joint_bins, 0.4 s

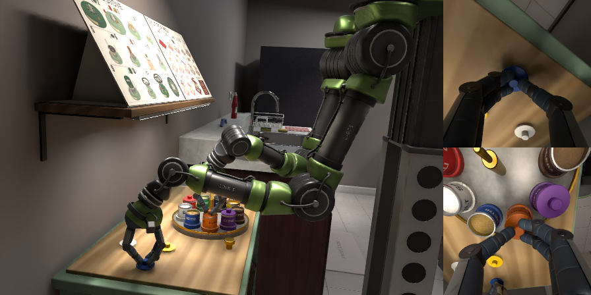R joints -43 13 100 -28 -85 -136, 478 84 94, 0 1 -100, -100 9 0, 4, tips 0 -11 144, 12 10 145, -12 11 146. L joints 9 13 91 -14 -66 -159, 597 323 36, 0 0 -100, 88 47 0, 5, tips 0 9 145, 12 -13 146, -12 -12 146. Torso joints 651. Base. Camera 294 1088 477, 15 -97 -18, -99 -16 5

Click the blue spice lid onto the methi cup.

128 129 136 128 120 124 23 128 119 130 128 135 129 128 137 129 122 126 144 125 114 131 0 128 128 128 128 128 128 128 128 128 128 128 128 128
